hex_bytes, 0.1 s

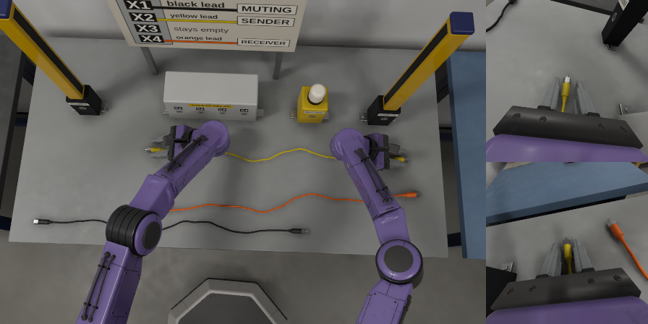R 448 1198 306, 84 54 -3, -4 0 -100, 27. L -238 1198 334, -82 57 3, 4 -1 100, 31. Base. Camera 1217, 1 97 24, 100 -1 0

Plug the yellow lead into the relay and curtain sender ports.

800800800800800800FFF800800800800800800FF5800800800
